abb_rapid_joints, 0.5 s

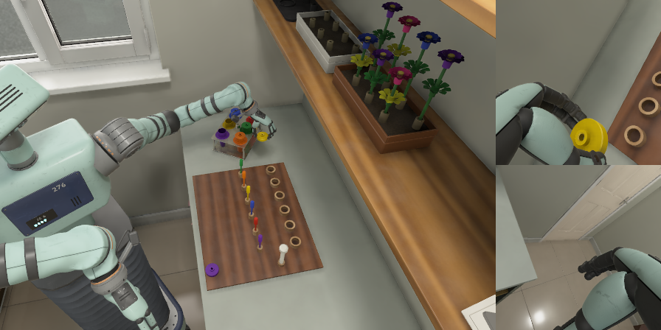R joints 126 34 -99 95 -115 79 -114, 481 38 363, 0 0 -100, 100 0 0, 81, tips 13 -10 103, 18 89 104, 3 90 105. L joints -34 45 71 96 90 -96 21, 111 730 199, 1 0 -100, -77 -64 -1, 38, tips 13 -11 104, 18 -62 105, 3 -63 105. Torso joints 340. Base. Camera 800 37 1096, -50 45 -74, 66 75 1
T_ROB_R: MoveAbsJ [126.0,34.4,-98.9,95.0,-115.1,79.4,-113.5], vmax, fine, tool0;
T_ROB_R: g_MoveTo 80.6;
T_ROB_R: Set_thumb [12.6,-10.3,103.3];
T_ROB_R: Set_index [17.8,89.0,104.3];
T_ROB_R: Set_middle [3.4,89.6,105.3];
T_ROB_L: MoveAbsJ [-33.9,45.3,70.6,95.6,90.4,-95.6,21.0], vmax, fine, tool0;
T_ROB_L: g_MoveTo 38.2;
T_ROB_L: Set_thumb [12.9,-11.3,104.5];
T_ROB_L: Set_index [17.5,-61.6,105.1];
T_ROB_L: Set_middle [3.0,-62.7,105.2];
Set_torso [339.5];
Set_base [0.0,0.0,0.0];

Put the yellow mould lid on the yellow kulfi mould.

T_ROB_L: MoveAbsJ [-40.7,37.6,80.4,93.8,85.2,-94.6,25.1], vmax, fine, tool0;
T_ROB_L: g_MoveTo 23.4;
T_ROB_L: Set_thumb [13.8,-24.9,102.6];
T_ROB_L: Set_index [17.1,-52.2,103.2];
T_ROB_L: Set_middle [3.3,-57.8,104.1];
